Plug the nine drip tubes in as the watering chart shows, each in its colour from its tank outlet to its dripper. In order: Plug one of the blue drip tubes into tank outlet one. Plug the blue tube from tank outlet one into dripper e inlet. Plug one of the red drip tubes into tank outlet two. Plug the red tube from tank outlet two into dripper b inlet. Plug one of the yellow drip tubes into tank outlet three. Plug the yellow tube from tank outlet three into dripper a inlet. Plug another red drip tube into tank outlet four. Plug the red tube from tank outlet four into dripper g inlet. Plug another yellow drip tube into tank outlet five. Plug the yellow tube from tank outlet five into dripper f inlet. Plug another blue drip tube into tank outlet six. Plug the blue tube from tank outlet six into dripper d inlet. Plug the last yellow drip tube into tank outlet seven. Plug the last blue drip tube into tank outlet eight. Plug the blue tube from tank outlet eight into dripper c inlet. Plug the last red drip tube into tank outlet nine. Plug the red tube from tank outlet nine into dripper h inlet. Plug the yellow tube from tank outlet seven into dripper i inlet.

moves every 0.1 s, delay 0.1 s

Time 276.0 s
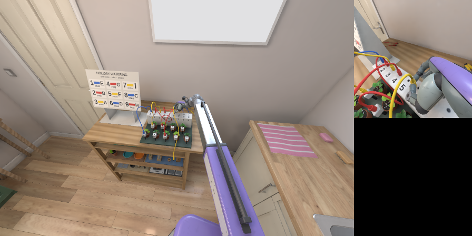C542 R492656440435570470472515595000t518538603i519560604m507532569r492528563l483531555e537620404 E518543

hold
R501498498
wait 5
R489500503501503497500
R478502507502505495500
R475503508502505495500t502511493i502491495m500501501
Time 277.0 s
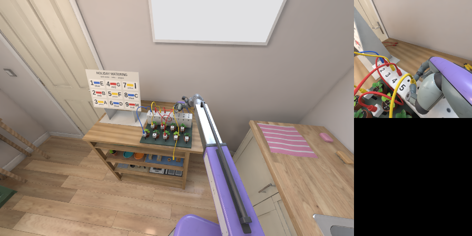C542 R491656440435570471473515595000t518538603i519560604m507532569r492528563l483531555e536620403 E518543

R481504506t502510494i502492496
R491505503
R497504500
R500503499
